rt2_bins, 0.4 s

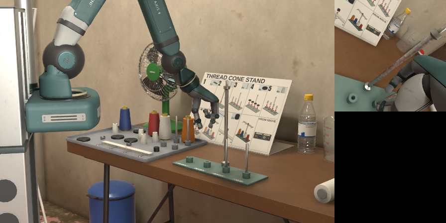R 490 94 901, 1 1 -100, 99 17 1, 10, tips 15 29 124, 16 64 125, 6 43 73. Base. Camera 114 -1384 1233, 17 97 -19, 99 -17 0

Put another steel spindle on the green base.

0 121 199 129 141 128 150 228 128 128 128 128 128 128 128 128 128 128 128 128
